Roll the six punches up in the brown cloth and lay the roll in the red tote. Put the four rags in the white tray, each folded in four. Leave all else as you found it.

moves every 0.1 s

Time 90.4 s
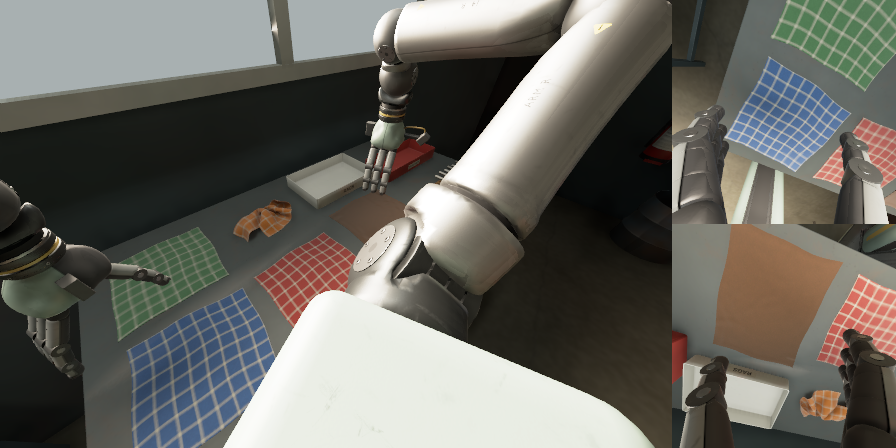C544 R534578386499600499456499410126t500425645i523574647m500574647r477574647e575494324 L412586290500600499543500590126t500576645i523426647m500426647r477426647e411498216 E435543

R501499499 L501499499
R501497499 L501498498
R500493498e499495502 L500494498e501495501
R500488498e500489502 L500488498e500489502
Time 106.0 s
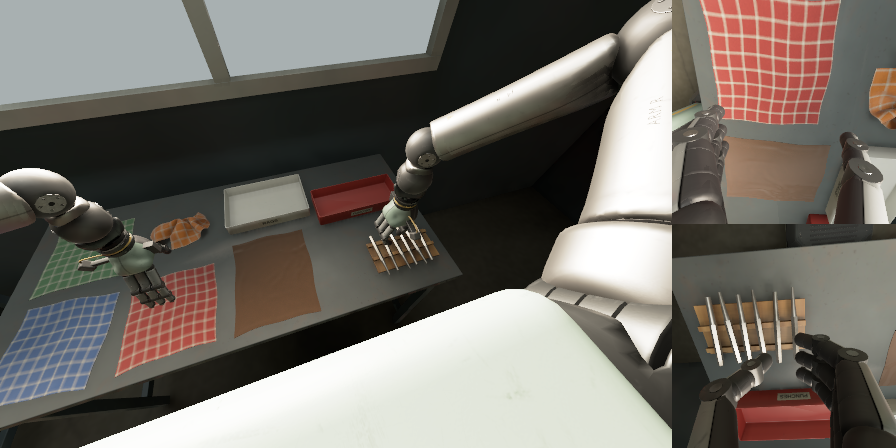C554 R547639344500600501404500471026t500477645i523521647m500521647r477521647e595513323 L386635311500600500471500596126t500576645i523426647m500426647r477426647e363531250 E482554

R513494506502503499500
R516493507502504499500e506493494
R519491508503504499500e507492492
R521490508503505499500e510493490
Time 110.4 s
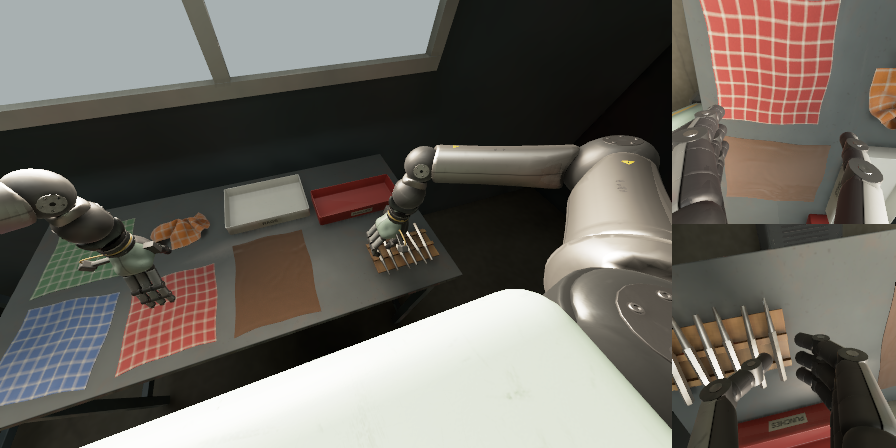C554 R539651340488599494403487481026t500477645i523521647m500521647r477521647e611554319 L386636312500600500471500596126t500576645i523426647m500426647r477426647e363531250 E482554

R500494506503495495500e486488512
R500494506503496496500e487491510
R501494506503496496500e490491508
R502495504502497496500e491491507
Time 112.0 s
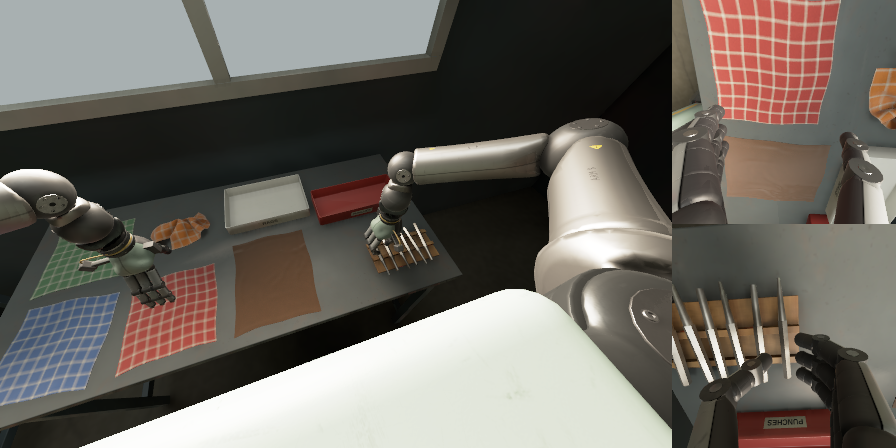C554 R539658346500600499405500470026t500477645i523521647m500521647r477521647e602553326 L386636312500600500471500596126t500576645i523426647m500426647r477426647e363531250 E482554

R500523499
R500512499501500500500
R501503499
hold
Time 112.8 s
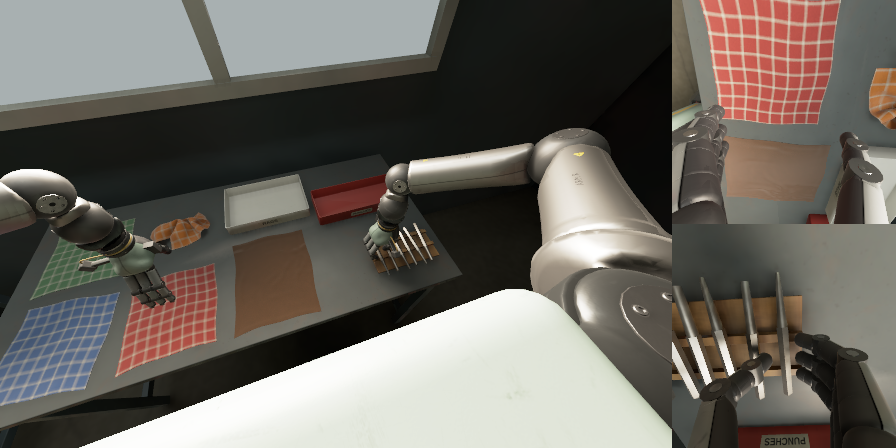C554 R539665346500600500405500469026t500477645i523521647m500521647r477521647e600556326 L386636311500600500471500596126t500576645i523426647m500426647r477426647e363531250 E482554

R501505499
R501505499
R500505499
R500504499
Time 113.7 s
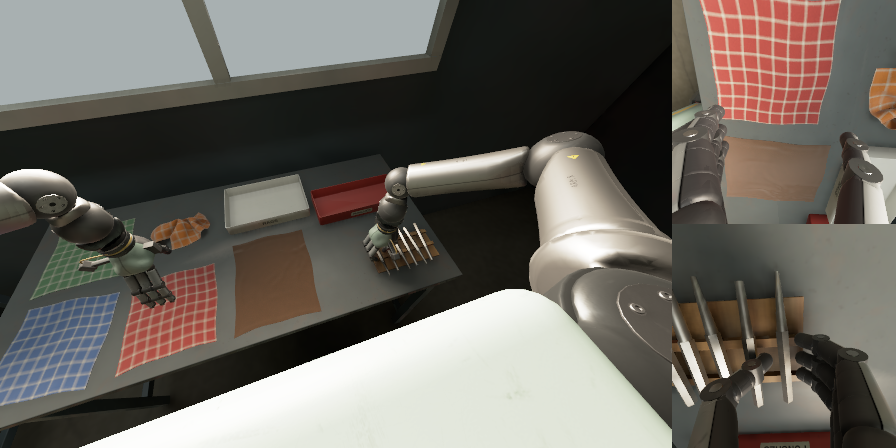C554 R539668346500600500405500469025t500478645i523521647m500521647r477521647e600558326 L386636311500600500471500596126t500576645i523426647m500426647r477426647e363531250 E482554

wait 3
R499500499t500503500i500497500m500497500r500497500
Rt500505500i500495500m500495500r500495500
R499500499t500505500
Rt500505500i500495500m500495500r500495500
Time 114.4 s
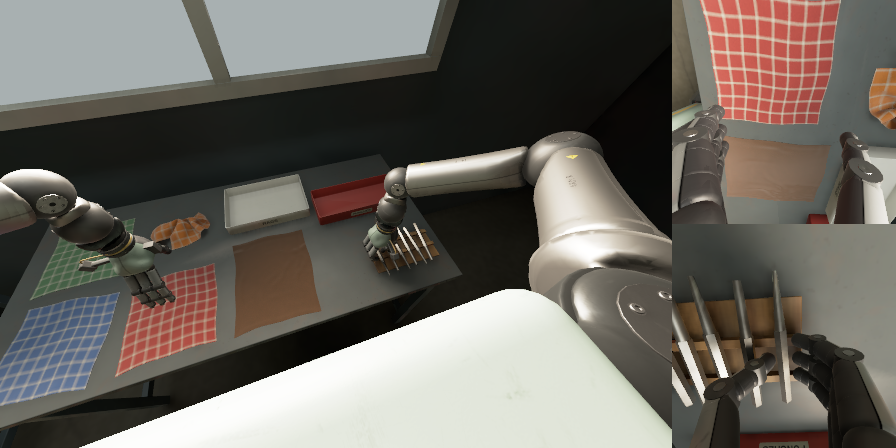C554 R539668345500600500405500469017t500482645i523517647m500517647r477517647e600558326 L386636312500600500471500596126t500576645i523426647m500426647r477426647e363531250 E482554

Rt500505500i500495500m500495500r500495500
Rt500505500i500495500m500495500r500495500
Rt500499500i500495500m500495500r500495500
Rt500499500i500495500m500499500r500499500
Rt500507498i500498499m500497499r500497499
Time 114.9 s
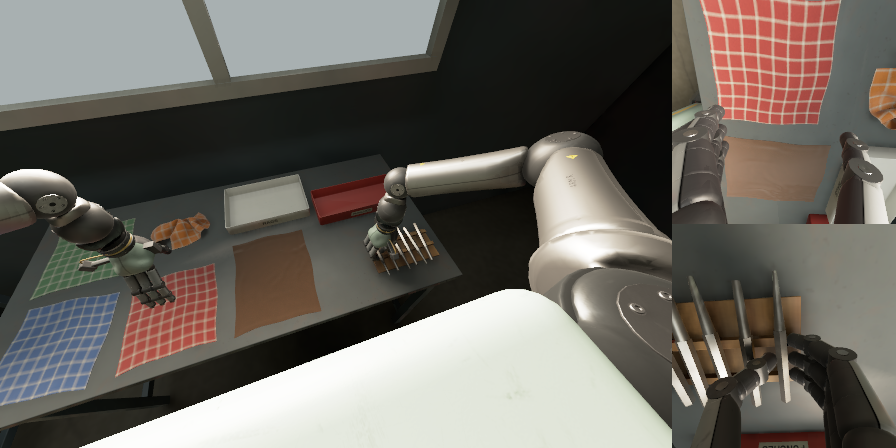C554 R539668346500600500405500469012t500483645i523512647m500512647r477512647e600558326 L386636312500600500471500596126t500576645i523426647m500426647r477426647e363531250 E482554

Rt500508497m500498499r500498499
Rt500509497
Rm500497499r500497499
Rt500506498i500498499
Ri500497499
R500498499
R500490499
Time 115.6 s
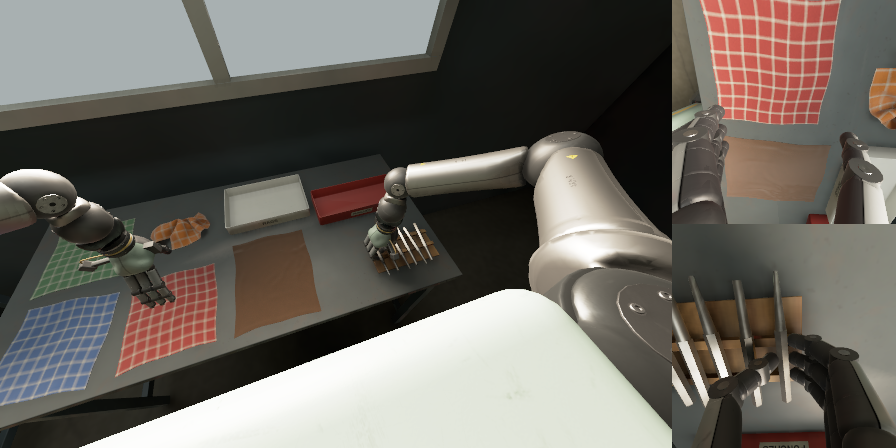C554 R539668345500600500405500469009t500485645i523513646m500513647r477513647e600558326 L386636312500600500471500596126t500576645i523426647m500426647r477426647e363531250 E482554

R500481499
R498473499t500504499
R494470499500498500500t500504499i500498500m500498499r500498499
R484477498500493500500t500498502i500501501m500500501r500500501
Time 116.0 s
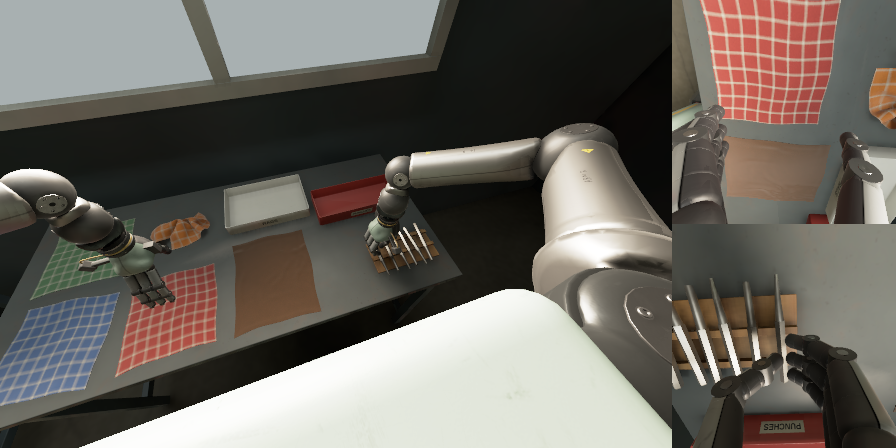C554 R538658345500600500405500468001t500491643i523510646m500510646r477509646e601553326 L386636311500600500471500596126t500576645i523426647m500426647r477426647e363531250 E482554

R485489498500493500500t500500502i500498501m500497501r500497501
R493498499t500501502i500497501m500497501r500497501
Rt500504501i500496500m500495500r500495500
Rt500504500i500495500
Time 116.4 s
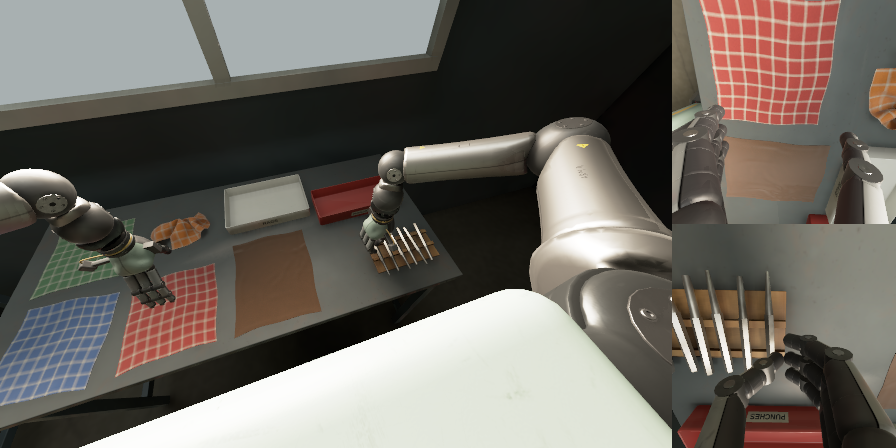C554 R534655345500600500407500463000t500491645i523508647m500507647r477507647e598553328 L386636311500600500471500596126t500576645i523426647m500426647r477426647e363531250 E482554

Rt500504498i500498499m500497499r500498499
R502503499499501502500t500501498i500501499m500499498r500501499
R505508499499502504500t500495499i500507500m500505499r500507500
R507511499498502505500t500489500i500511501m500510500r500512501
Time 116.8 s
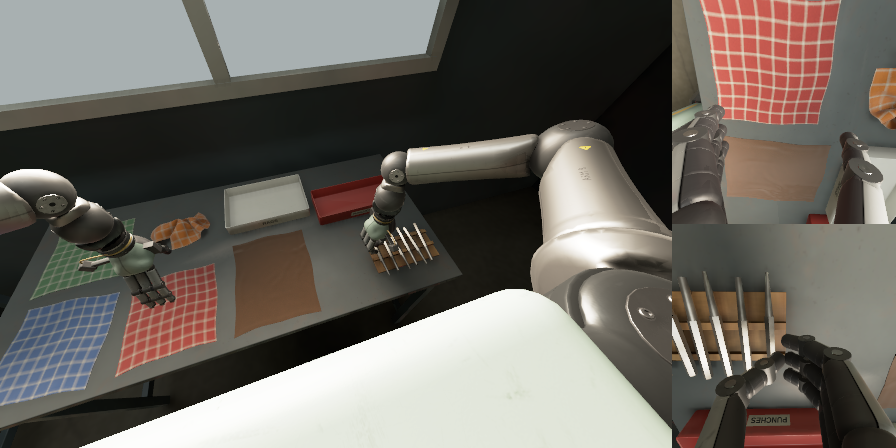C554 R535657345497600499407497464000t500492644i523508646m500508646r477506646e601554326 L386636311500600500471500596126t500576645i523426647m500426647r477426647e363531250 E482554

R508511499498502506500t500489501i500510501m500510500r500512501
R508511499498502506500
R508511498498503506500t500495500
R506510498498503506500i500502500
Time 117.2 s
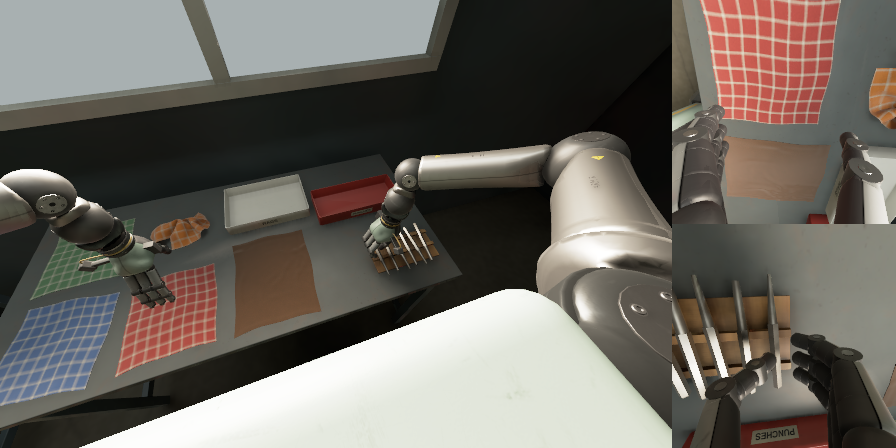C554 R537662345488599496406488468018t500482645i523517647m500517646r477517647e606556322 L386636311500600500471500596126t500576645i523426647m500426647r477426647e363531250 E482554

R506510499499502505500
R505507499499501503500
hold
hold
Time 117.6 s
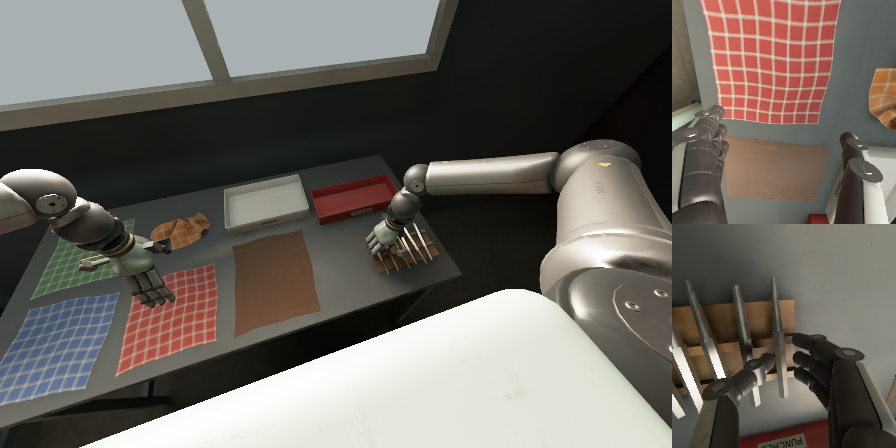C554 R539665345484598495406483470019t500480645i523518647m500518647r477518647e609557320 L386636312500600500471500596126t500576645i523426647m500426647r477426647e363531250 E482554

hold
hold
R500500500
R501502500
R501504499
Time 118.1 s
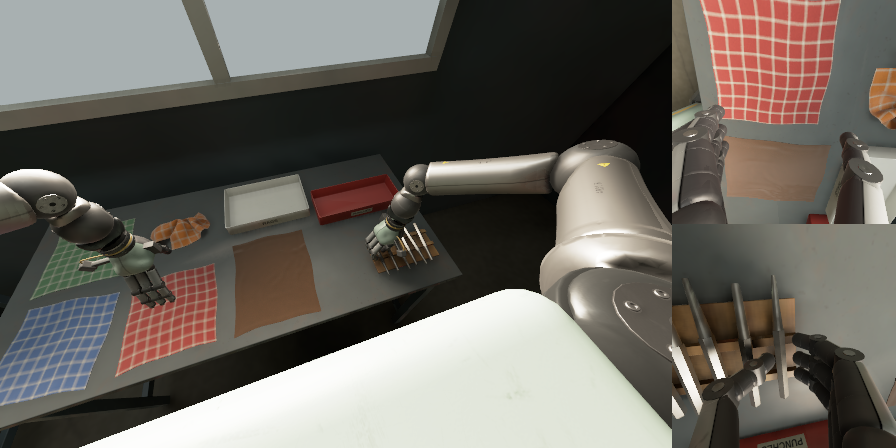C554 R539666345484599495406483470020t500480645i523518647m500518647r477518647e609558320 L386636312500600500471500596126t500576645i523426647m500426647r477426647e363531250 E482554

R500505498
R500505499
R500506499
R500505499
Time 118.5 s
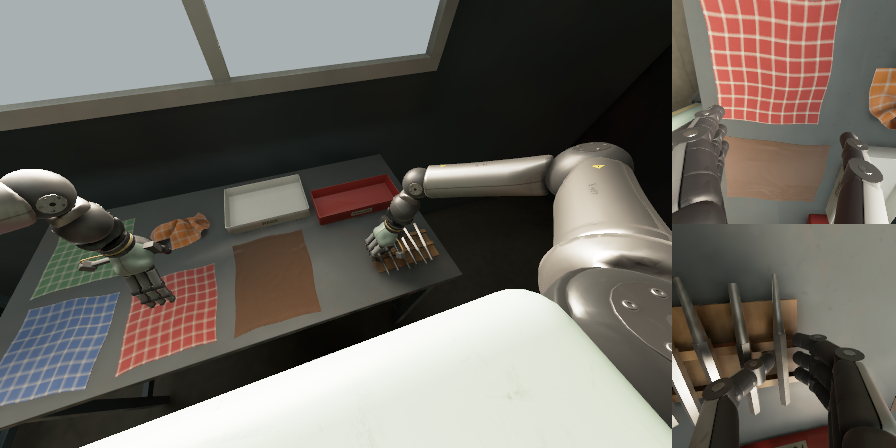C554 R539668345484599495406483470020t500480645i523518647m500518647r477518647e608559320 L386636311500600500471500596126t500576645i523426647m500426647r477426647e363531250 E482554

R500505499
R501499499
hold
hold
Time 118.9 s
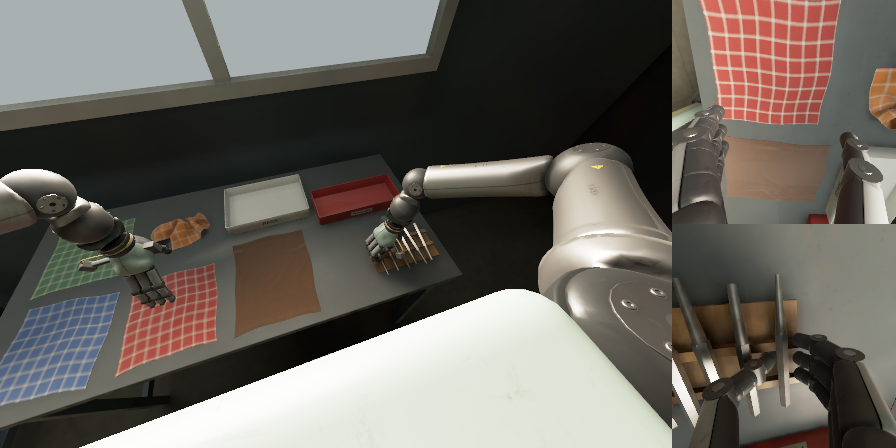C554 R539669345484599495406483470019t500480645i523518647m500518647r477518647e608559320 L386636312500600500471500596126t500576645i523426647m500426647r477426647e363531250 E482554

hold
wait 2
R500500500500501501500t500501501i500498500m500498500r500497500
R500501500t500504500i500495500m500495500r500494499
Ri500495500r500494500
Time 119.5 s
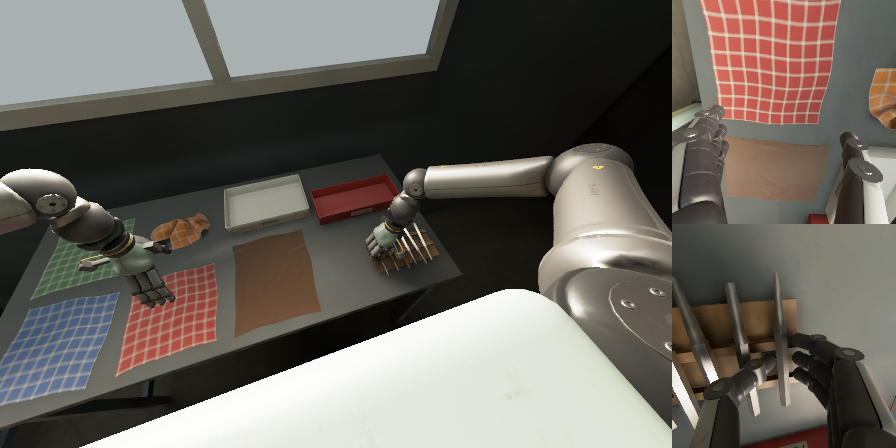C554 R539669345483598495406482471017t500481645i523518647m500516647r477516647e608559320 L386636312500600500471500596126t500576645i523426647m500426647r477426647e363531250 E482554

Rt500501500i500495500m500495500r500494500
Rt500499500i500494500m500495500r500495500
R501502500i500494500m500499500r500494500
Ri500493500r500500499
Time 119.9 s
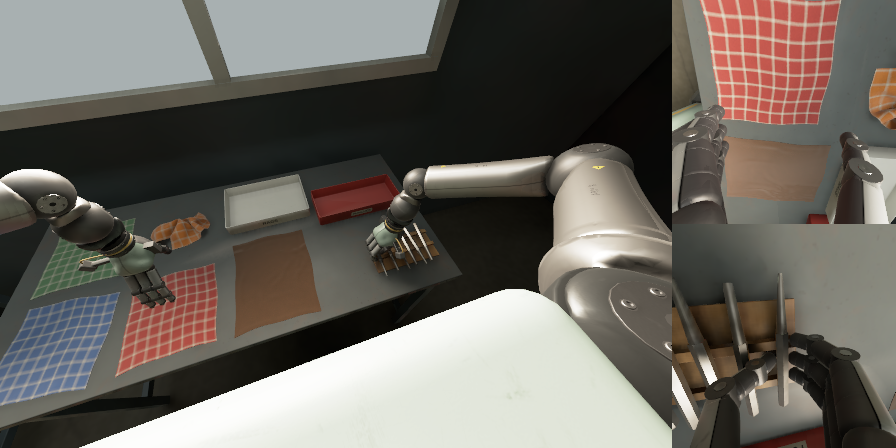C554 R538669345482598494406481471013t500481645i523515647m500512647r477511647e608559320 L386636312500600500471500596126t500576645i523426647m500426647r477426647e363531250 E482554

Ri500493499
Ri500492499m500501500
Ri500492499r500501500
hold
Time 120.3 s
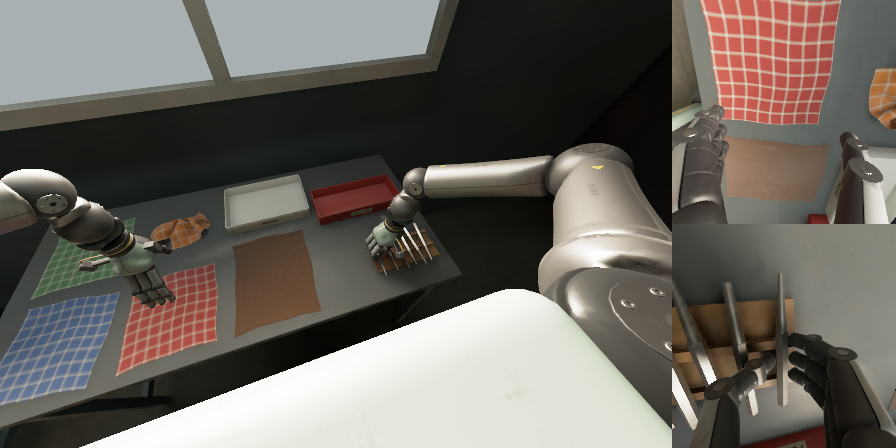C554 R538668345482598494406481471014t500481645i523514648m500513647r477511646e608559320 L386636312500600500471500596126t500576645i523426647m500426647r477426647e363531250 E482554

Ri500496499m500499500
Rt500507497i500494497m500496498r500498499
Rt500513495i500491496m500493497r500494498
Rt500517493i500488495m500491497r500492497
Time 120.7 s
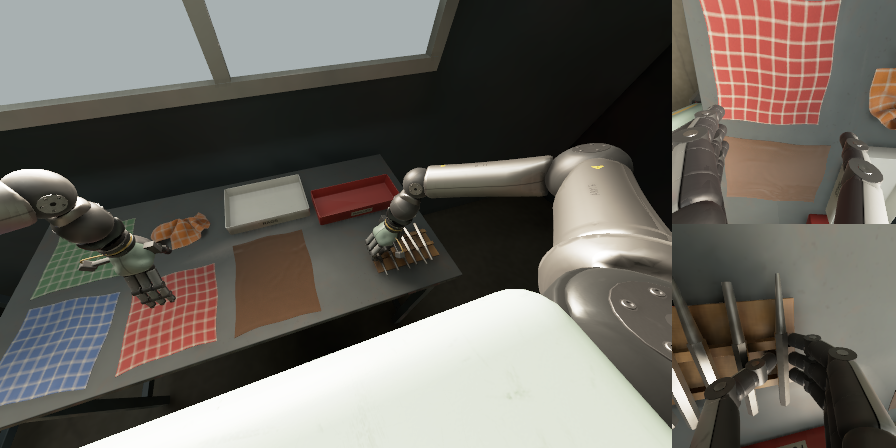C554 R538669345482598494406481471012t500482645i523513647m500512646r477511646e608559320 L386636312500600500471500596126t500576645i523426647m500426647r477426647e363531250 E482554

Rt500514494
Rt500513495m500492497r500492497
hold
R502501499m500491496
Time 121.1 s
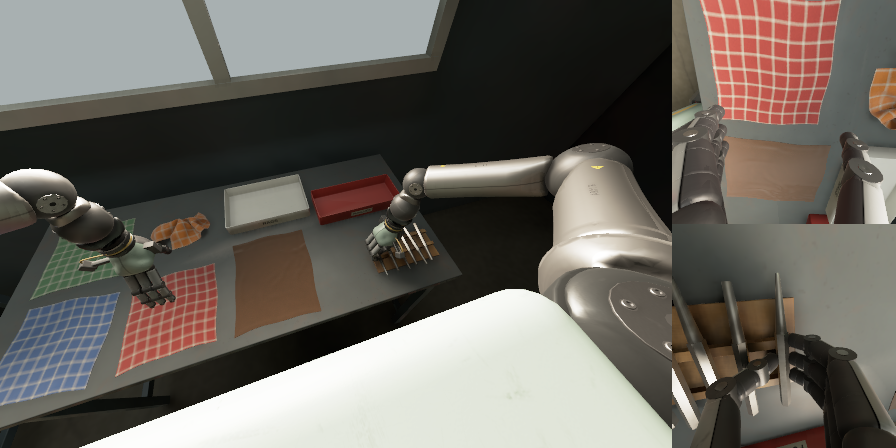C554 R538669345482598494406481471009t500485644i523512647m500512646r477511646e608559320 L386636312500600500471500596126t500576645i523426647m500426647r477426647e363531250 E482554

R502498499r500491496
R502493499
R501489499
R499486499501500500500
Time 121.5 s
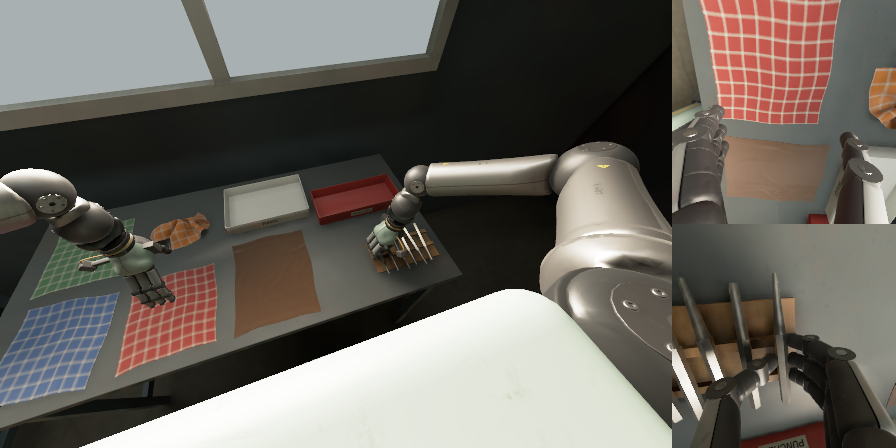C554 R539666345483598495406482471009t500484644i523511647m500511646r477511646e609558319 L386636311500600500471500596126t500576645i523426647m500426647r477426647e363531250 E482554

R496483498i500491497r500492497
R493481499
R486478500500497500500
R480479498501494500500
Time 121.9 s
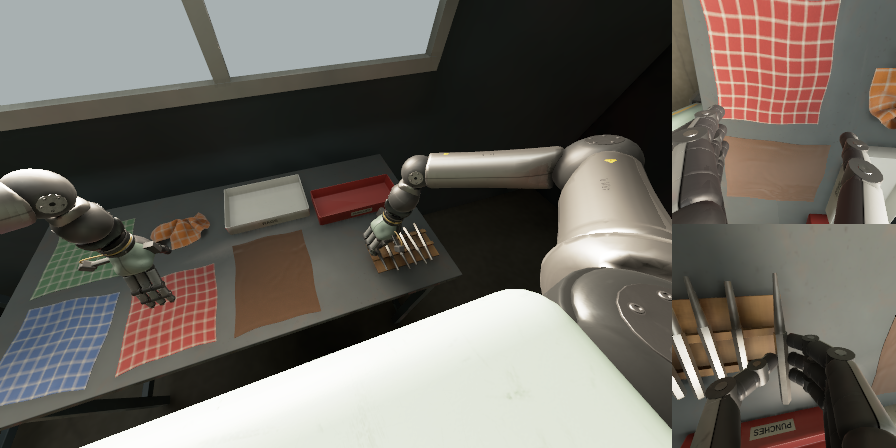C554 R534658345483598495407482468009t500484644i523511647m500511646r477511646e608556320 L386636312500600500471500596126t500576645i523426647m500426647r477426647e363531250 E482554

R472486497501490499500
R468495497501486498500
R465499497502484499500e465498521
R465499497502483499500e465497519
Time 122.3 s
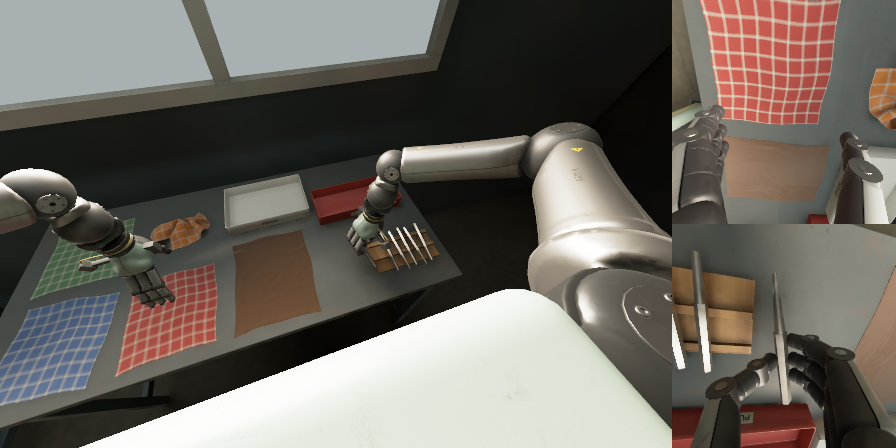C554 R521656344486599494415485449009t500484644i523511647m500511646r477511646e598555328 L386636311500600500471500596126t500576645i523426647m500426647r477426647e363531250 E482554

R466498496502483499500
R466499496502483499500
R467499497503483499500
R467498496503483499500
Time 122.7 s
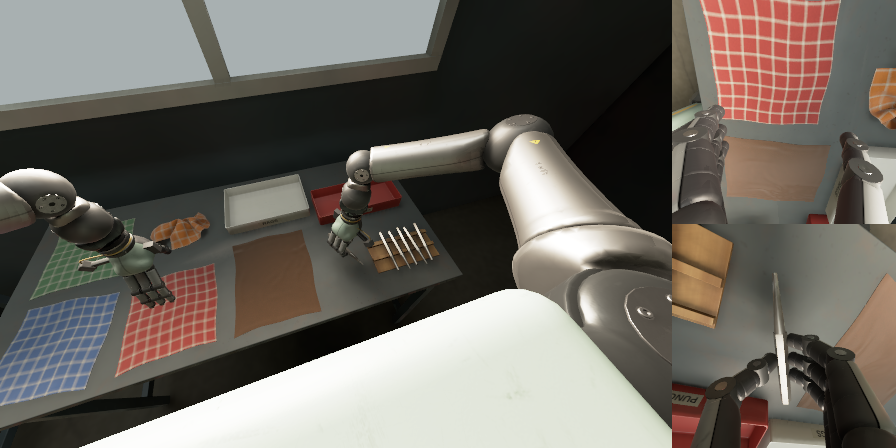C554 R506655343489599494431488429009t500484644i523511647m500511646r477511646e582555334 L386636311500600500471500596126t500576645i523426647m500426647r477426647e363531250 E482554

R468498496502483499500
R467499497502483499500
R468499497502483499500
R468499497503483499500
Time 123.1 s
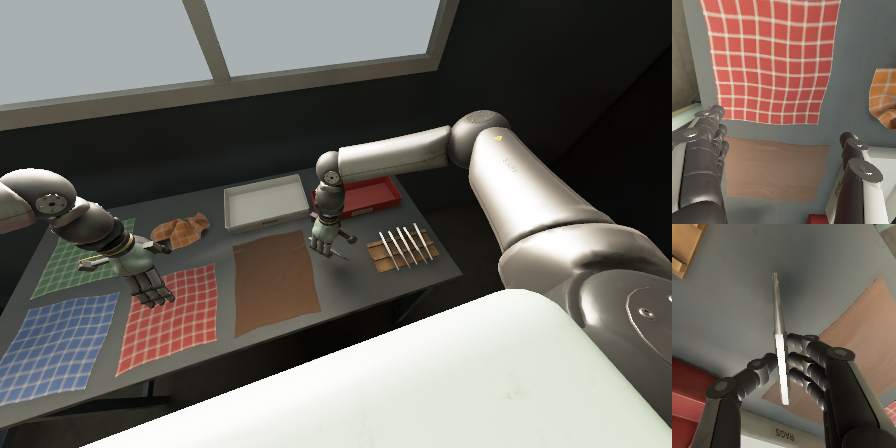C554 R492655342493600494451491413009t500484644i523511647m500511646r477511646e567555338 L387636311500600500471500596126t500576645i523426647m500426647r477426647e363531250 E482554

R468499496503483499500e459494503
R469499496502484499500e460495501
R468498497502483499500
R468498497502483499500
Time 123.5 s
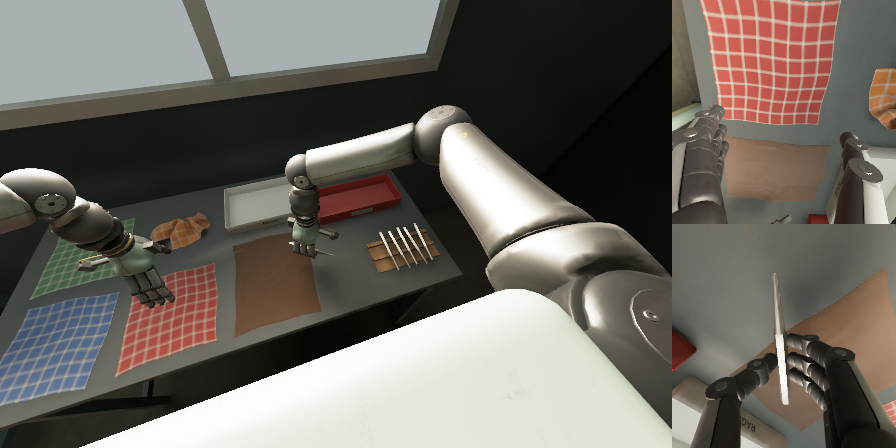C554 R478655342496600496475495403009t500484644i523511647m500511646r477511646e550553339 L387636311500600500471500596126t500576645i523426647m500426647r477426647e363531250 E482554

R467498496503483499500
R467499496503483499500
R467499496502483499500
R467500497502484499500i500492497r500491496
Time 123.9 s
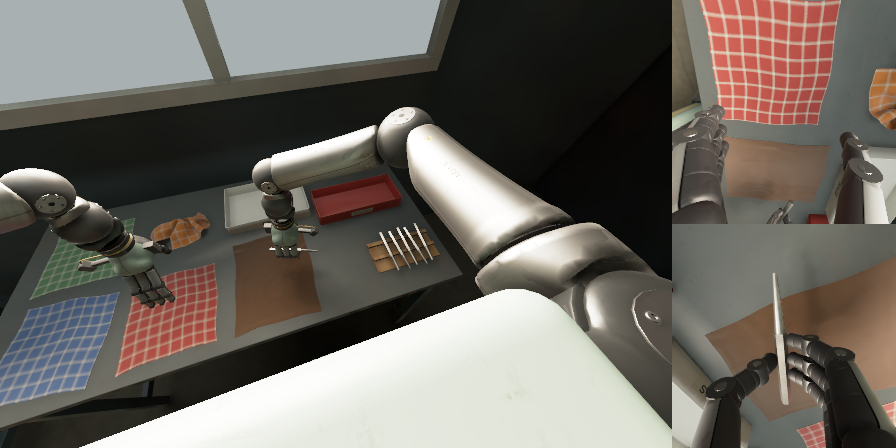C554 R465655341498600498497498400009t500484644i523511647m500511646r477511646e533552336 L387636311500600500471500596126t500576645i523426647m500426647r477426647e363531250 E482554

R465504497502484499500
R464511496502484500500
R467520496502487500500
R473525497501490500500
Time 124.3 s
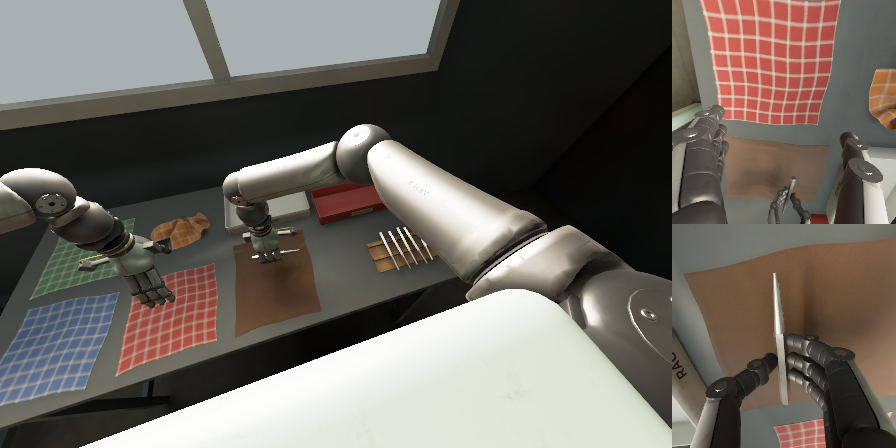C554 R448662340500600500521500402009t500484644i523511647m500511646r477510646e515555329 L387636311500600500471500596126t500576645i523426647m500426647r477426647e364531250 E482554

R482521499501493500500
R489514499501496501500
R496506499
R500501499
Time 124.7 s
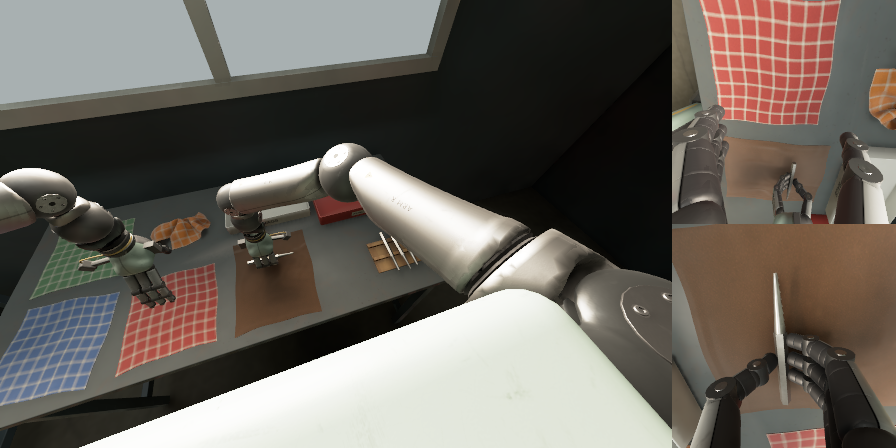C554 R444668340500600501526501403009t500484644i523511647m500511646r477510646e508560323 L387636311500600500471500596126t500576645i523426647m500426647r477426647e364531250 E482554

hold
hold
hold
hold
hold
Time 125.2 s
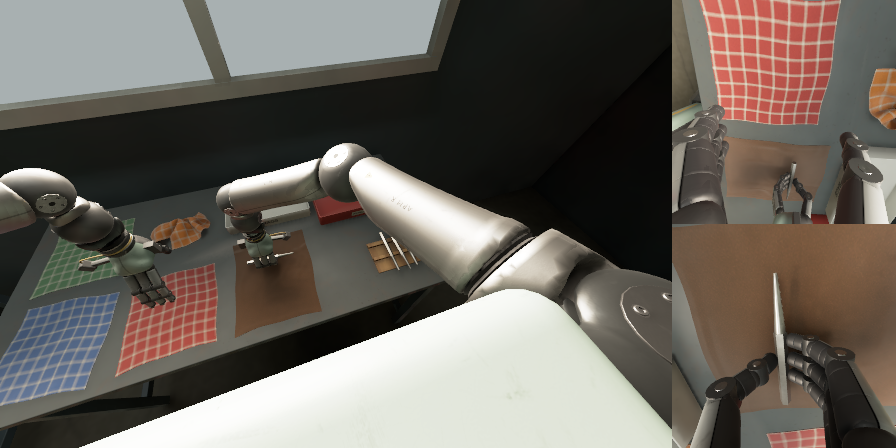C554 R443668340499600501526501403009t500484644i523511647m500511646r477510646e508560323 L387636311500600500471500596126t500576645i523426647m500426647r477426647e364531250 E482554

R503498499
hold
hold
R502499500
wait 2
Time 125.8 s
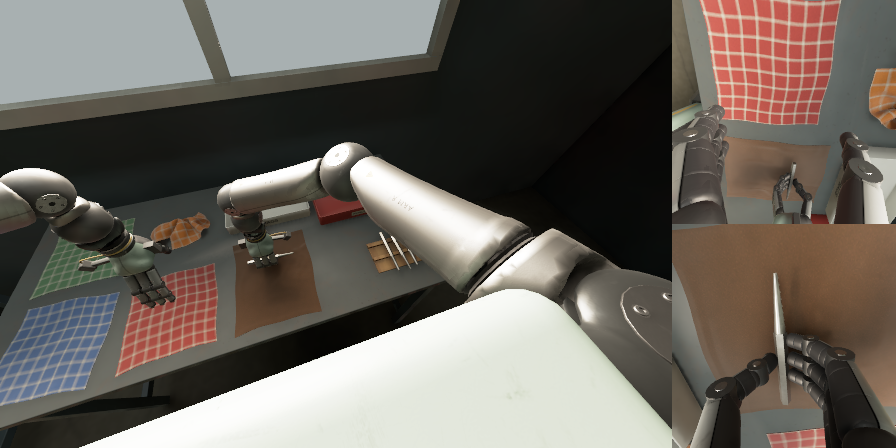C554 R444668340499600501526501403009t500484644i523511647m500511646r477510646e508560324 L387636311500600500471500596126t500576645i523426647m500426647r477426647e364531250 E482554

R502500499
R502502499
R501503499
R501503499
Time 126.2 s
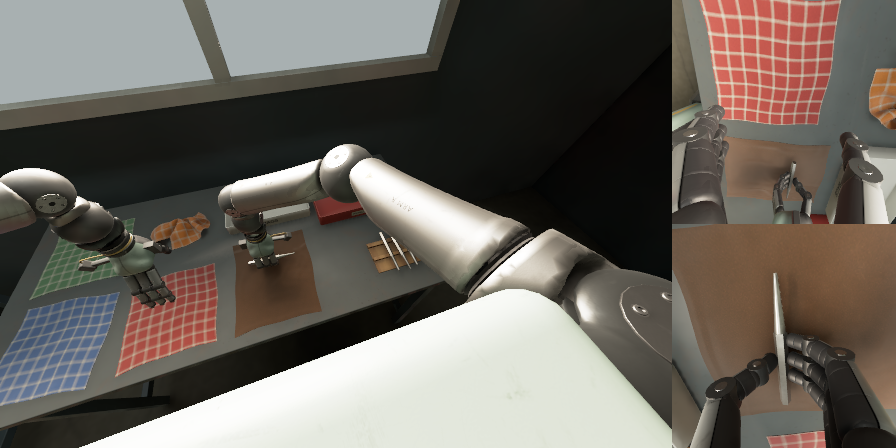C554 R444669340499600501526501403009t500484644i523511647m500511646r477510646e508561323 L387636311500600500471500596126t500576645i523426647m500426647r477426647e363531250 E482554

R501503499
R501503499
R502503499
R502503499
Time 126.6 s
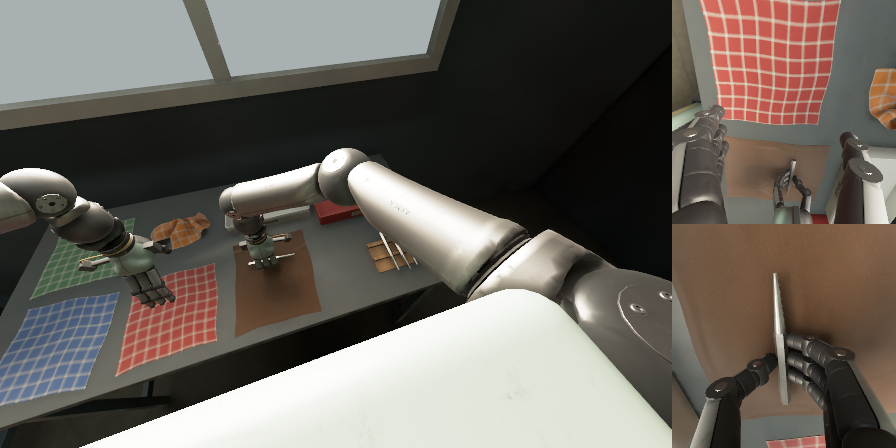C554 R444671340499600501526501403009t500484644i523511647m500511646r477510646e507562323 L387636311500600500471500596126t500576645i523426647m500426647r477426647e364531250 E482554

R502502499
R501502498
R501498499t500514494i500491496m500493497r500493497
hold
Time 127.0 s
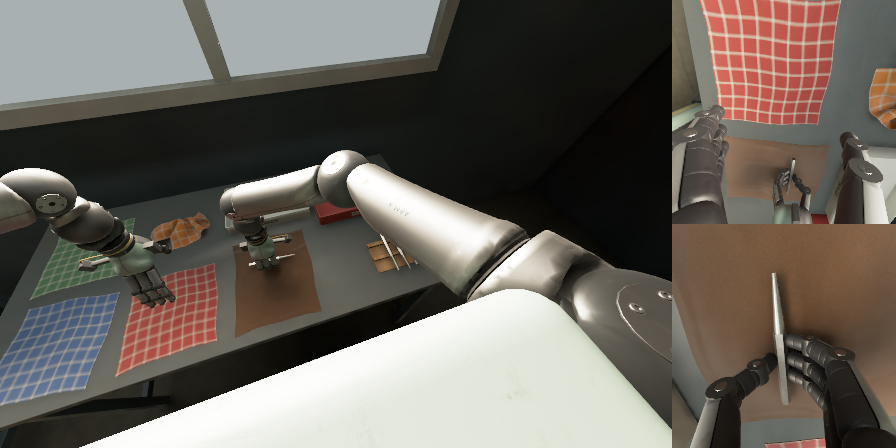C554 R444671340499600501526501403008t500484644i523511647m500511646r477510646e507563322 L387636312500600500471500596126t500576645i523426647m500426647r477426647e363531250 E482554

R502499500
hold
hold
hold
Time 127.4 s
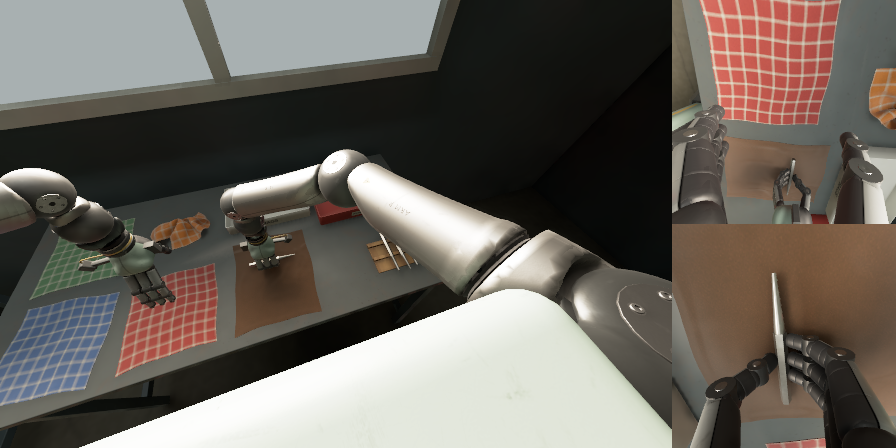C554 R444672340499600501526501403008t500484644i523511647m500511646r477511646e507563322 L387636311500600500471500596126t500576645i523426647m500426647r477426647e364531250 E482554

Rm500493498r500493498
Rt500509497i500495498m500497499r500497499
Rt500502499i500502499m500503500r500503500
Rt500497501i500506500m500506500r500506500
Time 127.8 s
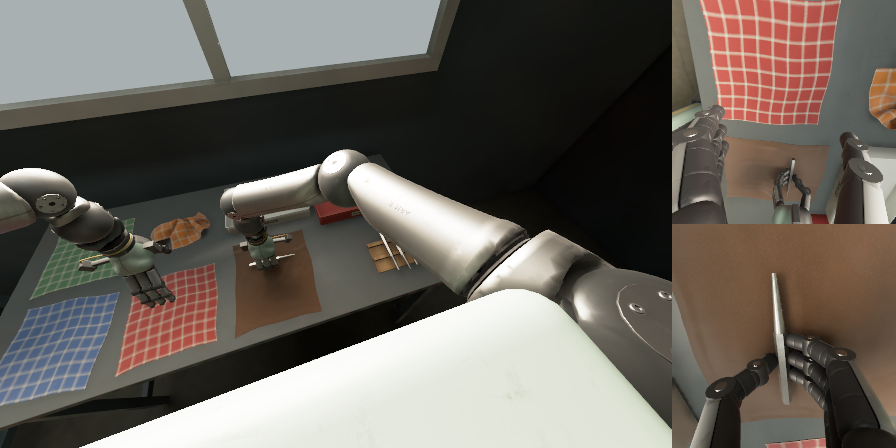C554 R444672340499600501526501403011t500484644i523512646m500513646r477513646e507563322 L387636311500600500471500596126t500576645i523426647m500426647r477426647e364531250 E482554

Rt500496501i500507500m500506500r500506500
Ri500506500m500505500r500505500
Ri500503500m500502500r500502500
Rt500499500
